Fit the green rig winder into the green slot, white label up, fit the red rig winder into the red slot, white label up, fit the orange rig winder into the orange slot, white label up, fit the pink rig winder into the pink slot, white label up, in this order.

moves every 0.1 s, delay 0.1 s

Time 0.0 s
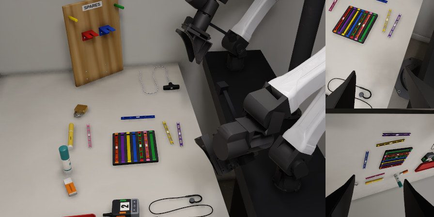C537 R524656523453577457526465410075 L527657430466575557583495555075

hold
L499499501499503502500
L497497504494515509500
L492494509486536523500
L483494515476565542500
L470499518466596565500
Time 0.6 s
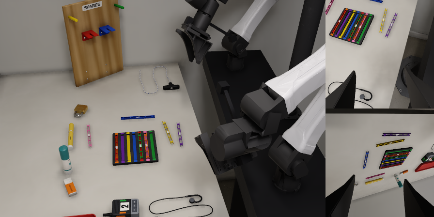C537 R524656523453577457526465410075 L527657432470575559589500545075

L454514519461622588500
L437536519460642605500
L418558524463654615500
L402572532469656617500
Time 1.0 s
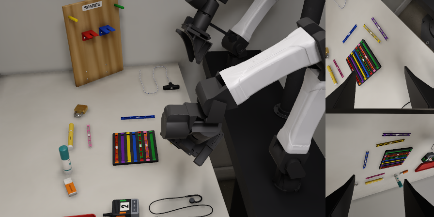C537 R524656523453577457526465410075 L517658440484576563565556448075

L394575543476647611500
L399566550483629598500
L417551546488602578500
L440531533493570556500
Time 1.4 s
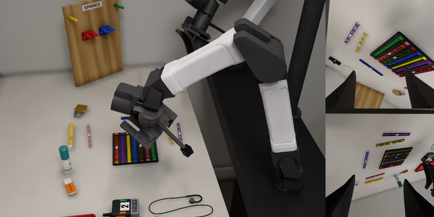C537 R524656523453577457526465410075 L493678453495578562425538446075

L461515517495543536500
hold
hold
L484502501498507509460
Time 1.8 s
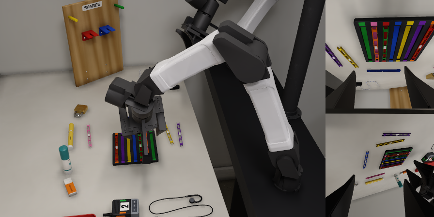C537 R524656523453577457526465410075 L484683459495579562401506485075

L477509506498505511460
L469517512498505514460
L479526513498502508479
L495532512498499500500
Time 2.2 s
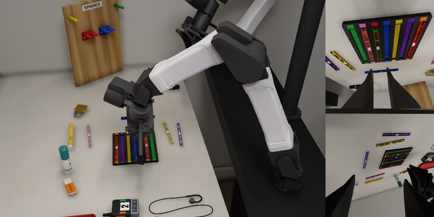C537 R524656523453577457526465410075 L480684460493579561401499489017

L506528510498498496500
L510522506498498494500
hold
hold
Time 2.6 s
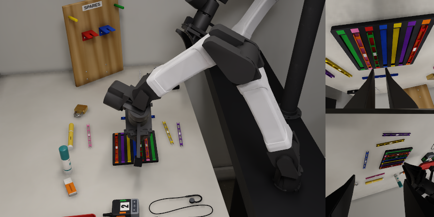C537 R524656523453577457526465410075 L480689463493579561401499489017

L507514499
hold
L505512501
L497511508499498499500
L490511517500497501500
L491516522500498501500
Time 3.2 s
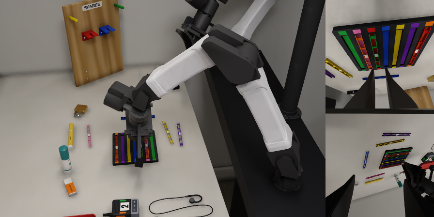C537 R524656523453577457526465410075 L480690463493579561401500488017

L492519524500499501500
L492518520500500501500
L493516514
L493512508499500501500
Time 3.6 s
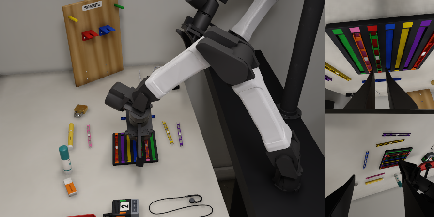C537 R524656523453577457526465410075 L480694468494579561401502488017

L493509505
L494506505499500501500
hold
hold
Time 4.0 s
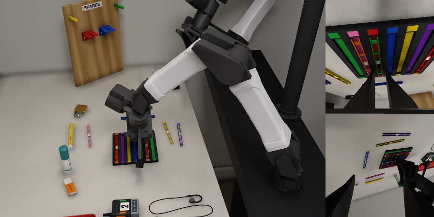C537 R524656523453577457526465410075 L480696469495580560401502488017

hold
L499509501499501500500
L502513499499503499500
L503515498
L503517498499503498500
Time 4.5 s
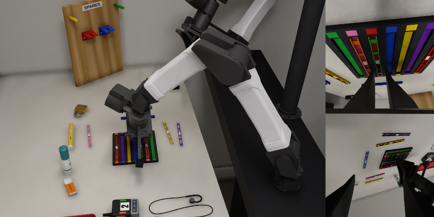C537 R524656523453577457526465410075 L480697469495580560401502489017

L504517499499502497500
L505517499499502497500
L504515500
hold
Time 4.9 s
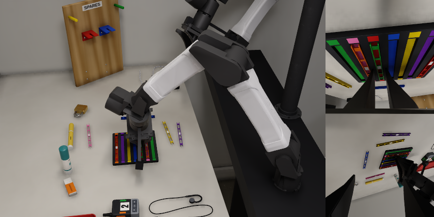C537 R524656523453577457526465410075 L481699469496580560401503490017

hold
L504514500499501497483
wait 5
L499499501500501500500
L494485503501500502500
L494477503
L494472504502500503500
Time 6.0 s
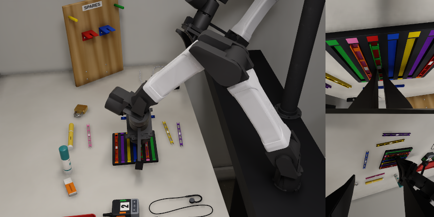C537 R524656523453577457526465410075 L480699469496580560401503490008

L490469506503499508500
L487466509506498514500
L487466511508497521500
L491470512509496525500
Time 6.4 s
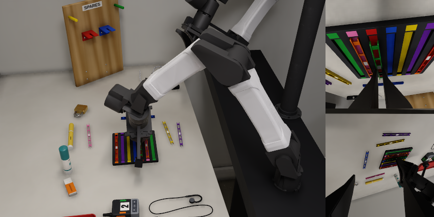C537 R524656523453577457526465410075 L480695469495579561401501490008

L500478511509496525500
L506483511509496524500
L508488509508497520500
L509490506
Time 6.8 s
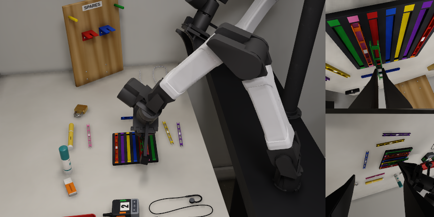C537 R524656523453577457526465410075 L482691470481573565402486487008

L507491505505498513500
L505492504
L506494503
L505495502502499506500
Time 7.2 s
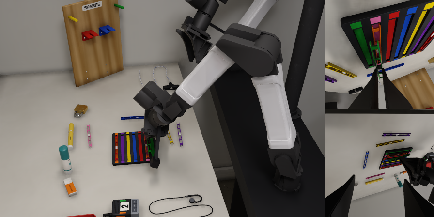C537 R524656523453577457526465410075 L487692470474569567404478486008

L504496502
L503495501501499503500
L502494502
hold
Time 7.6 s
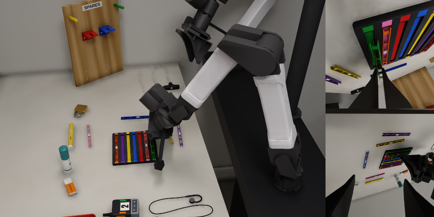C537 R524656523453577457526465410075 L489694470472568568404476485008

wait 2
L500500503500501499500
L501507504499503496500
L500509505499503495500
L499511505
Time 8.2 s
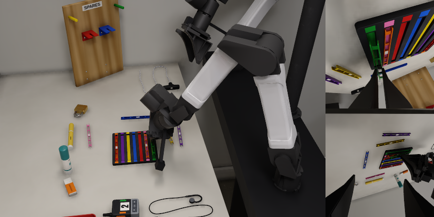C537 R524656523453577457526465410075 L490694470473568568404476485008

L501512504499503495500
L505512502499503494500
L509510501499503492500
L512509501498503491500
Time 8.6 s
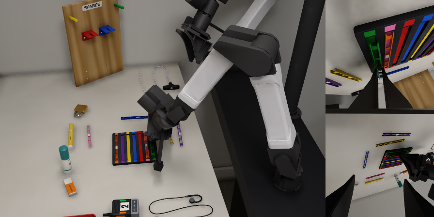C537 R524656523453577457526465410075 L489696471475570567403479486008

L514509500498503490500
L515510498497503489500
L512510493497502489500
L509510489496501489500
